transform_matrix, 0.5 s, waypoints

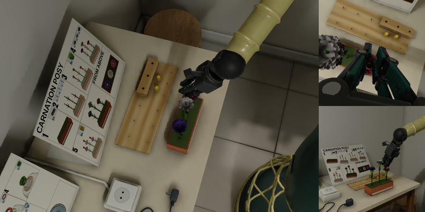R 587 -116 179, 48 4 -88, 9 -100 0, 14. Base. Camera 451 449 1382, 16 -37 -92, -95 -30 -4
matrix: 0.872 0.088 0.482 0.587 0.077 -0.996 0.042 -0.116 0.484 0.000 -0.875 0.179; gripper: 0.014
base: 0.000 0.000 0.000

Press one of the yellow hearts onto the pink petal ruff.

matrix: 0.873 0.087 0.480 0.587 0.076 -0.996 0.043 -0.116 0.482 -0.001 -0.876 0.178; gripper: 0.000
